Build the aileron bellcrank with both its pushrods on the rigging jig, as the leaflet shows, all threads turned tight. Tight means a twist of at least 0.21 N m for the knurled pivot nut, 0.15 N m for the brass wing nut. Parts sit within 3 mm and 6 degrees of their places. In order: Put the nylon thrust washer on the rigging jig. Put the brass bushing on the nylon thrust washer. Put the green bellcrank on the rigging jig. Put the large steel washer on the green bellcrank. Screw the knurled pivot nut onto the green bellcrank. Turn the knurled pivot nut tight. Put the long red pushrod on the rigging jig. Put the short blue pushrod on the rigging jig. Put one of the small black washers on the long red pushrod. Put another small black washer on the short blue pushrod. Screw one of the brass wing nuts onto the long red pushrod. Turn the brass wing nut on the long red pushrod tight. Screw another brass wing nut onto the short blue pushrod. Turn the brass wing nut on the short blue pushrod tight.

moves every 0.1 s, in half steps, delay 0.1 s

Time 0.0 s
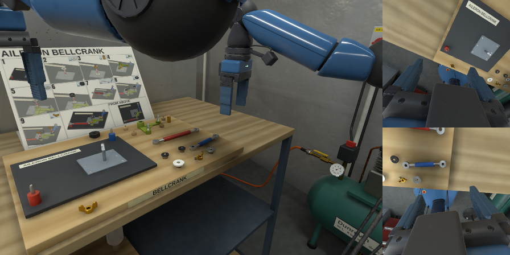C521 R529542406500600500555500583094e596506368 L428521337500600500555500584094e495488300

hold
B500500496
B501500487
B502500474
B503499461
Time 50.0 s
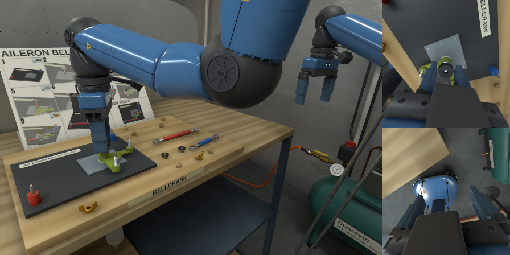C521 R596542429500600500594500535094e627506359 L449555372500600500470500595037e514504325

L502500499500382500500
L502500499500384500500
L500500500500384500500
L500500500500384500500
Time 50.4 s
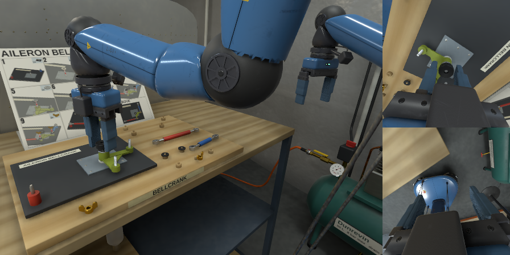C521 R596542429500600500594500535094e627506359 L449555372500600500407500536037e514504325

L500498500500382500500
L500498500500382500500
L500500500500410500463
L500500500500458500500
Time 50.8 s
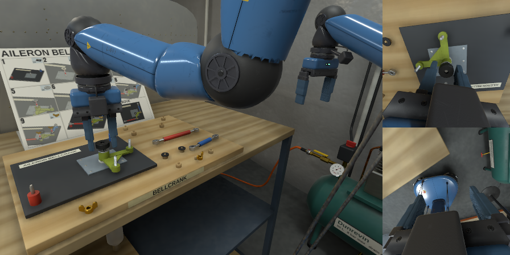C521 R596542429500600500594500535094e627506359 L449555372500600500414500449037e514504325

hold
hold
hold
hold
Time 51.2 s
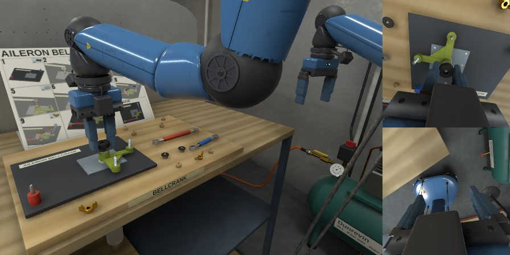C521 R596542429500600500594500535094e627506359 L449555372500600500425500434029e514504325

L500500500500528500500
L500500500500574500500
L500500500500606500500
L500500500500616500500
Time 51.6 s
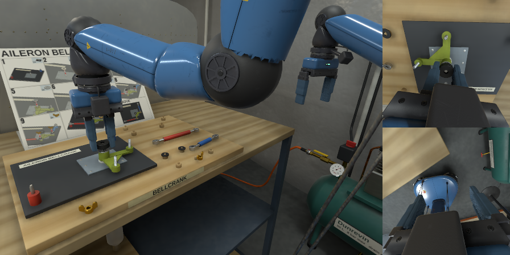C521 R596542429500600500594500535094e627506359 L449556372500600500410500456028e514504325

L500500500500618500500
L500500500500618500500
L500500500500616500500
L500500500500616500500
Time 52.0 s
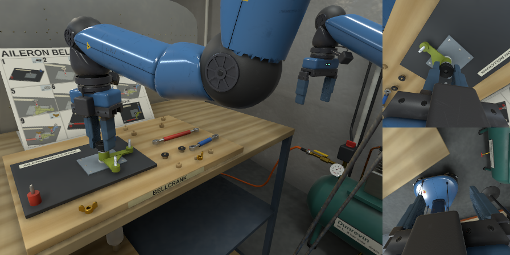C521 R596542429500600500594500535094e627506359 L449556372500600500410500543028e514504325

L500500500500616500500
L500500500500618500500
L500500500500616500500
L500500500500616500500
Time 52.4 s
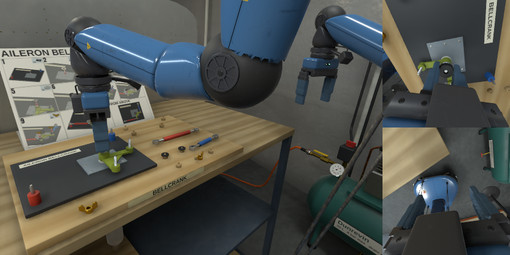C521 R596542429500600500594500535094e627506359 L449556372500600500477500597028e514504325

L500500500500618500500
L500500500500618500500
L500500500500618500500
L500500500500616500500
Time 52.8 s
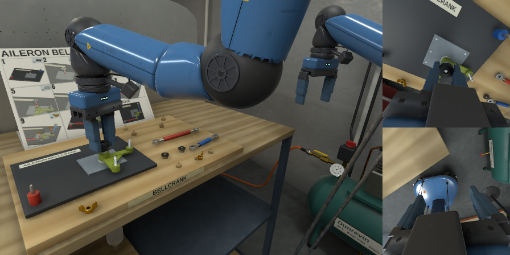C521 R596542429500600500594500535094e627506359 L449556372500600500562500579028e514504325

L500500500500616500500
L500500500500618500500
L500500500500618500500
L500500500500616500500
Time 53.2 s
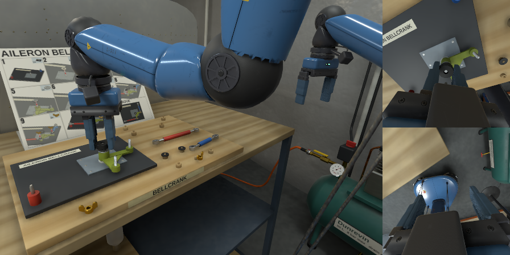C521 R596542429500600500594500535094e627506359 L449556372500600500600500501028e514504325

L500500500500616500500
L500500500500616500500
L500500500500618500500
L500500500500618500500
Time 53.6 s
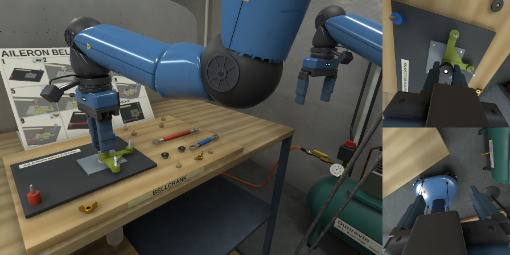C521 R596542429500600500594500535094e627506359 L449556372500600500563500423028e514504325

L500500500500616500500
L500500500500616500500
L500500500500590500500
L500500500500544500500
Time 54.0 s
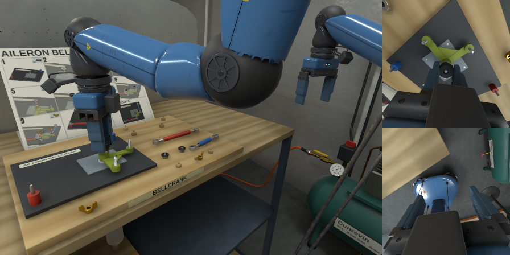C521 R596542429500600500594500535094e627506359 L449556372500600500479500402028e514504325

hold
hold
L500500500500500500510
L500500500500500500509
hold
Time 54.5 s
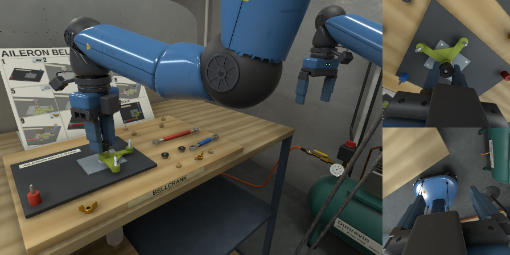C521 R596542429500600500594500535094e627506359 L449556372500600500460500408028e514504325

hold
hold
hold
L500498500500492500500
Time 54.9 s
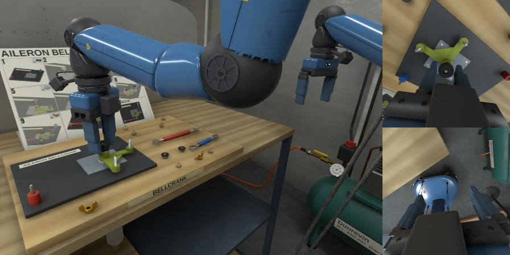C521 R596542429500600500594500535094e627506359 L449556372500600500460500408037e514504325

L500498500500450500500
L500500500500406500500
L502500499500386500500
L502500499500382500500
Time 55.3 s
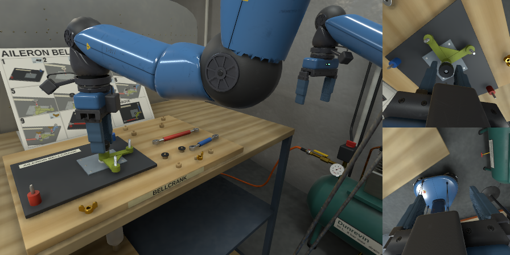C521 R596542429500600500594500535094e627506359 L449556372500600500508500400037e514504325

L500500500500384500500
L500500500500384500500
L500498500500384500500
L500498500500384500500
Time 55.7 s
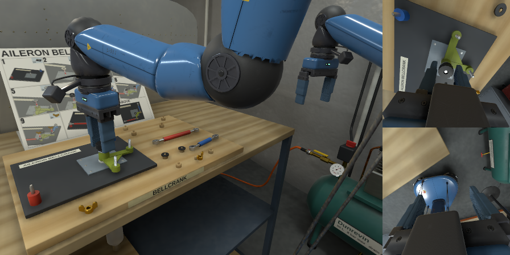C521 R596542429500600500594500535094e627506359 L449556372500600500583500444037e514504325

L500500500500382500500
L500500500500382500500
L500500500500384500500
L500500500500384500500
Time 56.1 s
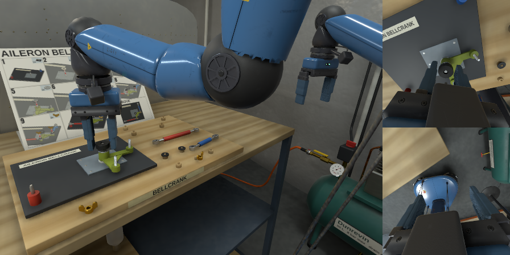C521 R596542429500600500594500535094e627506359 L449556372500600500595500530037e514504325

L500500500502382499500
L500498500502382499500
L502498499500384500500
L502500499500384500500
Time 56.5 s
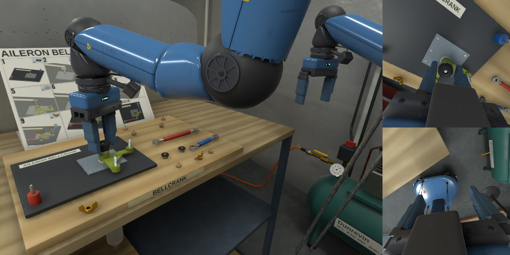C521 R596542429500600500594500535094e627506359 L449556372500600500535500593037e514504325

L500500500500384500500
L499500498500384500500
L500500500500382500500
L500500500502382499500
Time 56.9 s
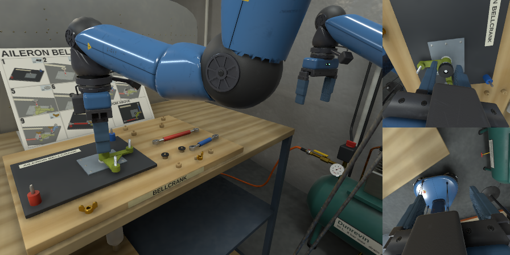C521 R596542429500600500594500535094e627506359 L449556372500600500450500586037e514504325

L500498500502384499500
L500498500500384500500
L500500500500384500500
L500500500500384500500
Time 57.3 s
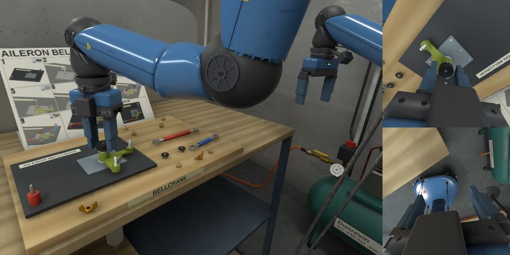C521 R596542429500600500594500535094e627506359 L449556372500600500401500514037e514504325

L500500500500382500500
L500500500500390500463
L502500499500434500500
L502498499500478500500
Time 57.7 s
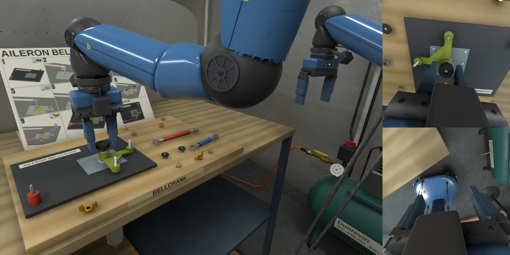C521 R596542429500600500594500535094e627506359 L449556372500600500422500437037e514504325

L500498500
hold
hold
L500498500500508500500
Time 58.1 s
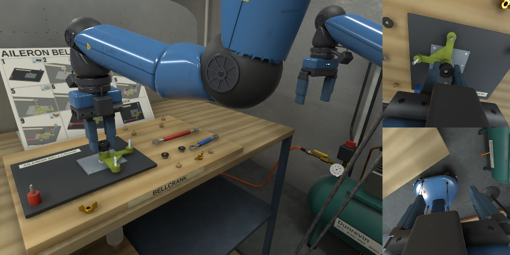C521 R596542429500600500594500535094e627506358 L449556372500600500425500434029e514504325

L500500500500550500500
L500500500500594500500
L500500500500612500500
L500500500500616500500
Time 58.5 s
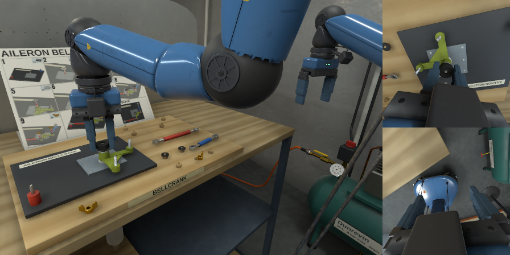C521 R596542429500600500594500535094e627506359 L449556372500600500403500477029e514504325

L500500500500618500500
L500500500500618500500
L500500500500616500500
L500500500500616500500
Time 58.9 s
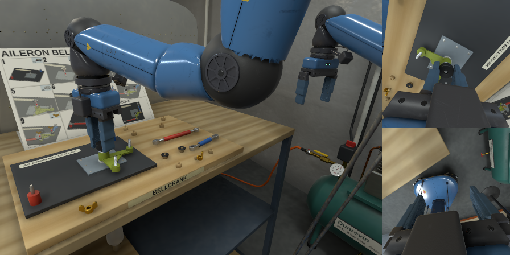C521 R596542429500600500594500535094e627506359 L449556372500600500421500562029e514504325

L500500500500618500500
L500500500500616500500
L500500500500616500500
L500500500500618500500
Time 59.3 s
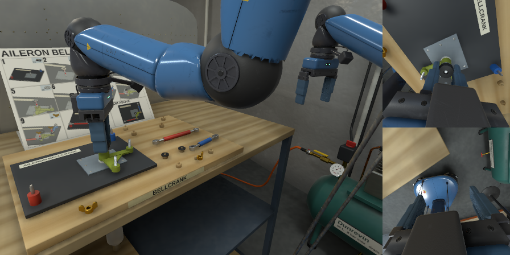C521 R596542429500600500594500535094e627506359 L449556372500600500499500600029e514504325

L500500500500618500500
L500500500500616500500
L500500500500618500500
L500500500500618500500
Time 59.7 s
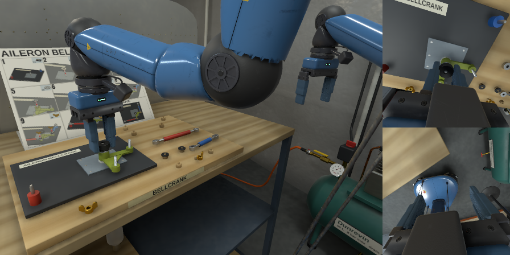C521 R596542429500600500594500535094e627506359 L449556372500600500578500563029e514504325

L500500500500616500500
L500500500500616500500
L500500500500618500500
L500500500500618500500
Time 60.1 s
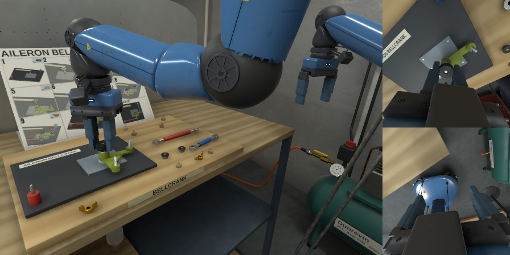C521 R596542429500600500594500535094e627506359 L449556372500600500598500478029e514504325

L500500500500616500500
L500500500500616500500
L500500500500616500500
L500500500500618500500
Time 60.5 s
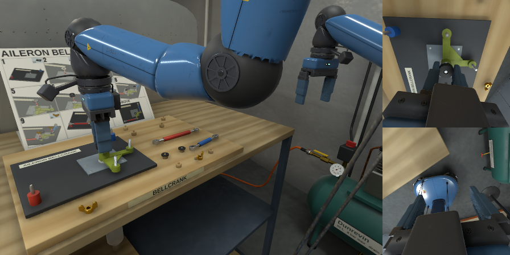C521 R596542429500600500594500535094e627506359 L449556372500600500544500410029e514504325

L500500500500618500500
L500500500500608500500
L500500500500568500500
hold
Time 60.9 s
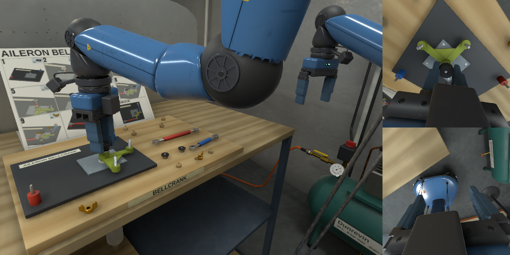C521 R596542429500600500594500535094e627506359 L449556372500600500464500407029e514504325

hold
hold
L500500500500500500510
L500500500500500500508
hold
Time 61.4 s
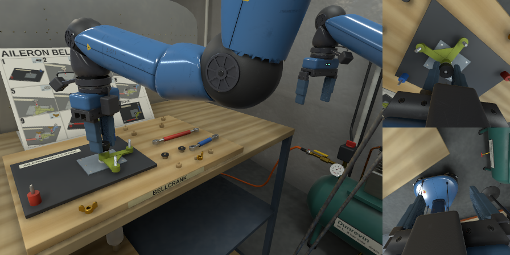C521 R596542429500600500594500535094e627506359 L449556372500600500460500408029e514504325

hold
L500498500500474500500
L500498500500426500500
L500498500500394500500
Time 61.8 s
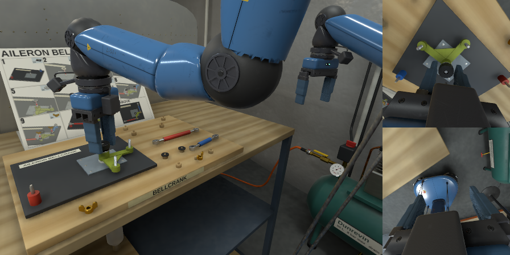C521 R596542429500600500594500535094e627506359 L449556372500600500476500403037e514504325

L500500500500384500500
L500500500500382500500
L500500500500382500500
L500500500500384500500
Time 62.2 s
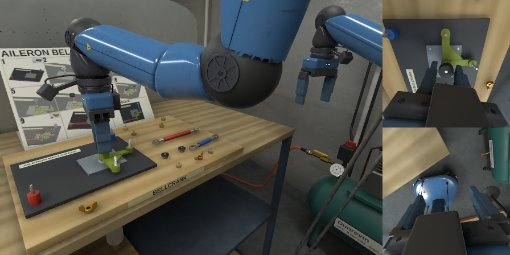C521 R596542429500600500594500535094e627506359 L449556372500600500560500420037e514504325

L502500499500384500500
L502500499500382500500
L500498500500382500500
L500498500500384500500
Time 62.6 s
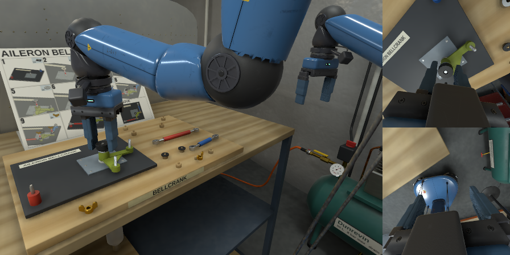C521 R596542429500600500594500535094e627506359 L449556372500600500600500497037e514504325

L500500500500384500500
L500500500500384500500
L500500500500384500500
L500500500500382500500
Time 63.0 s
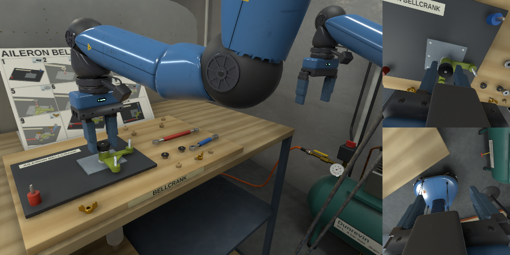C521 R596542429500600500594500535094e627506359 L449556372500600500565500576037e514504325

L500500500500382500500
L500498500500384500500
L500498500502384499500
L500500500502382499500
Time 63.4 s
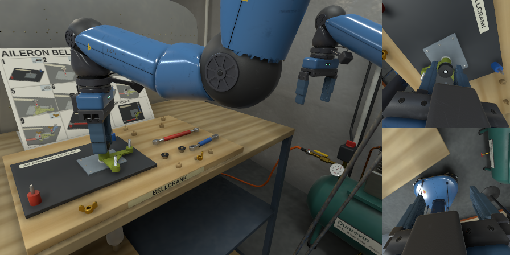C521 R596542429500600500594500535094e627506359 L449556372500600500481500598037e514504325

L501500497500382500500
L501500497500384500500
L500500500500384500500
L500498500500384500500
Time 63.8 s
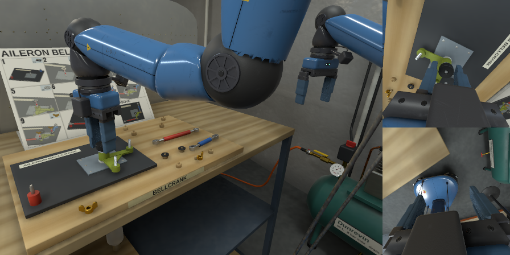C521 R596542429500600500594500535094e627506359 L449556372500600500411500546037e514504325

L500498500500384500500
L500500500500384500500
L500500500500382500500
L500500500500410500463
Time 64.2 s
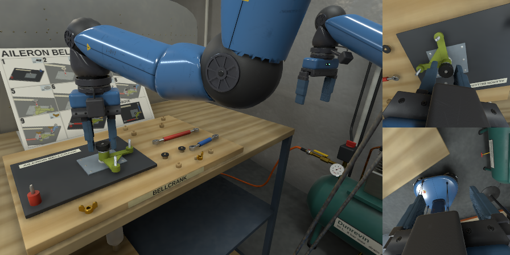C521 R596542429500600500594500535094e627506359 L449556372500600500409500459037e514504325

L500500500500458500500
hold
hold
L500498500500500500500
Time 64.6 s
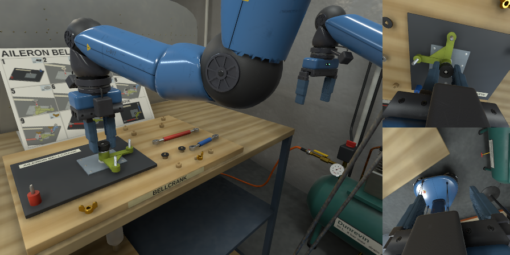C521 R596542429500600500594500535094e627506359 L449556372500600500425500434029e514504325

hold
L500498500500526500500
L500498500500574500500
L500498500500606500500
L500498500500616500500
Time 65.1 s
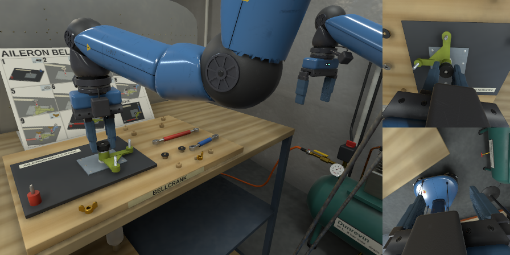C521 R596542429500600500594500535094e627506359 L449556372500600500410500456029e514504325

L500498500500618500500
L500498500500616500500
L500498500500616500500
L500498500501618502500
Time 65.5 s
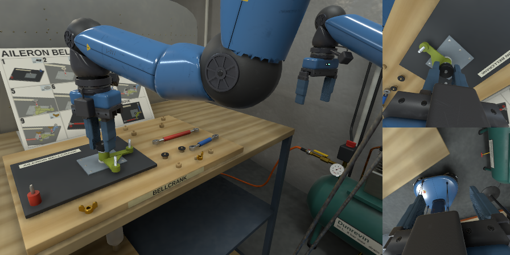C521 R596542429500600500594500535094e627506359 L449556372500600500409500542029e514504325

L500498500500618500500
L500500500500616500500
L500500500500616500500
L500498500500618500500
